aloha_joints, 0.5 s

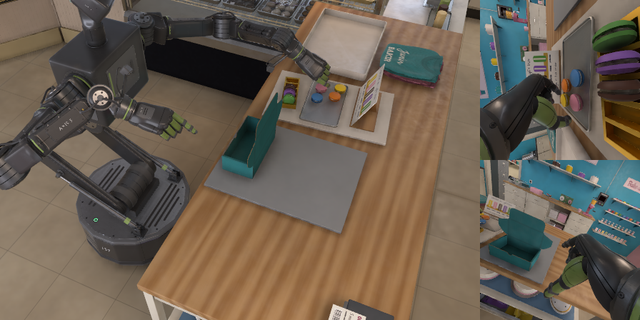R joints 130 78 -94 131 81 -63 64, 425 -225 230, 33 34 -88, 94 0 35, 72, tips 15 -12 123, 15 106 124, 6 43 74, -10 40 66, -21 39 60. L joints 77 44 -61 72 46 -59 -21, 701 363 66, 39 54 -75, -82 58 -1, 34, tips 15 -13 125, 15 -81 125, 6 -43 74, -10 -40 66, -22 -39 59. Torso joints 239. Base. Camera 923 -988 1114, -25 62 -75, 92 38 1
[1.337, 0.762, -1.067, 1.259, 0.806, -1.021, -0.372, 0.36, 0.015, -0.013, 0.125, 0.015, -0.081, 0.125, 0.006, -0.043, 0.074, -0.010, -0.040, 0.066, -0.022, -0.039, 0.059, 2.264, 1.368, -1.638, 2.287, 1.421, -1.097, 1.117, 0.75, 0.015, -0.012, 0.123, 0.015, 0.106, 0.124, 0.006, 0.043, 0.074, -0.010, 0.040, 0.066, -0.021, 0.039, 0.060, 0.239, 0.000, 0.000, 0.000]

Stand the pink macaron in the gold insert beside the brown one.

[1.337, 0.758, -1.074, 1.254, 0.795, -1.014, -0.387, 0.36, 0.015, -0.013, 0.125, 0.015, -0.081, 0.125, 0.006, -0.043, 0.074, -0.010, -0.040, 0.066, -0.022, -0.040, 0.059, 2.264, 1.368, -1.638, 2.287, 1.421, -1.096, 1.117, 0.74, 0.015, -0.012, 0.123, 0.016, 0.106, 0.124, 0.006, 0.043, 0.074, -0.010, 0.040, 0.066, -0.021, 0.039, 0.060, 0.239, 0.000, 0.000, 0.000]
